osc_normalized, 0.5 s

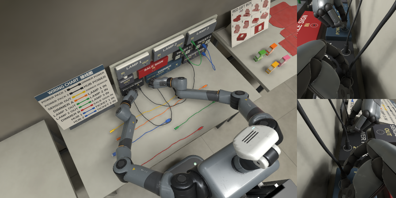R 732 -38 47, 79 6 -61, 11 97 23, 1, tips 18 31 109, 24 52 110, 6 45 63, -14 43 56. L 738 139 45, 77 -5 -63, -14 96 -25, 0, tips 17 -34 108, 25 -56 109, 6 -45 63, -14 -43 56. Base. Camera 128 351 1279, 37 -22 -90, -51 -86 0

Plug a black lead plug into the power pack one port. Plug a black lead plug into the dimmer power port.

[0.000, 0.000, 0.000, 0.000, 0.000, 0.000, 1.00, 0.000, 0.000, 0.000, 0.000, 0.000, 0.000, 0.000, 0.000, 0.000, 0.000, 0.000, 0.000, -0.002, 0.002, 0.004, 0.107, 0.008, -0.005, 1.00, 0.000, 0.000, 0.000, 0.000, 0.000, 0.000, 0.000, 0.000, 0.000, 0.000, 0.000, 0.000, 0.000, 0.000, 0.000]
